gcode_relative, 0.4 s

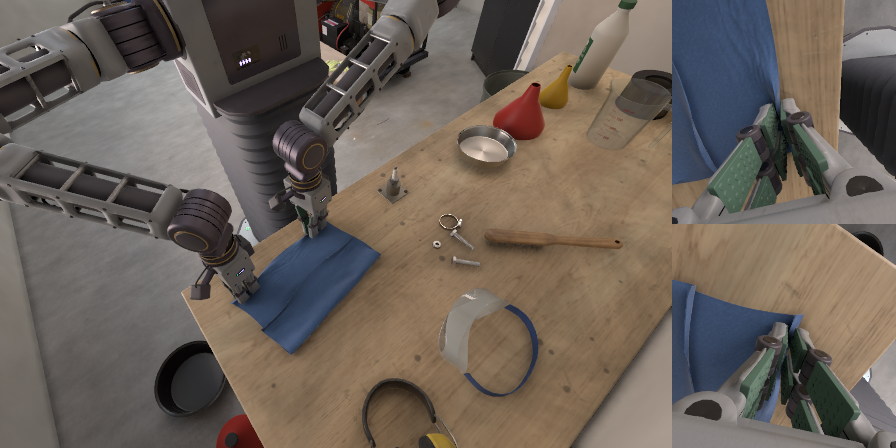R 493 -338 19, 0 0 -100, -98 -20 0, 7. L 455 -131 18, 1 0 -100, -98 -20 -1, 7. Camera 861 -346 626, -49 34 -80, 62 78 -5

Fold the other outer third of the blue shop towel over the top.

T1 G91 G1 X4.1 Y0.3 Z-0.8 A-0.1 B-0.2 C0.0 S7.9
T2 G91 G1 X3.8 Y0.2 Z-0.6 A0.1 B-0.2 C0.0 S7.6
